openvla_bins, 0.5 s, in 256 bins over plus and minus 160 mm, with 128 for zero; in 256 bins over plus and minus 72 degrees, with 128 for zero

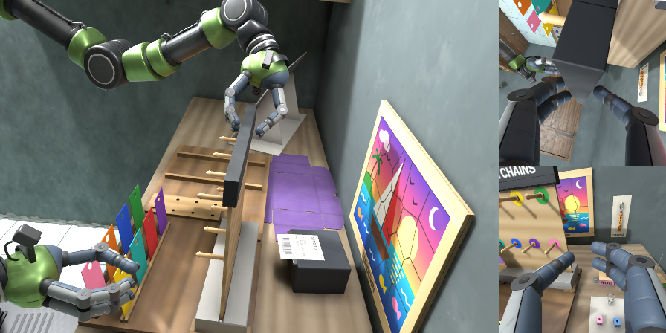R -172 153 519, 98 10 18, 10 51 -85, 21, tips 0 -19 145, 12 19 147, -12 19 146. L -2 -75 676, -27 91 -32, 96 28 1, 28, tips 0 23 145, 12 -22 147, -12 -22 147. Base. Camera 614, 9 -86 -50

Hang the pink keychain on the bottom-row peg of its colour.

128 128 128 128 128 128 44 128 128 128 128 128 128 128 128 128 88 112 116 133 132 124 60 128 128 128 128 128 128 128 128 128 128 128 128
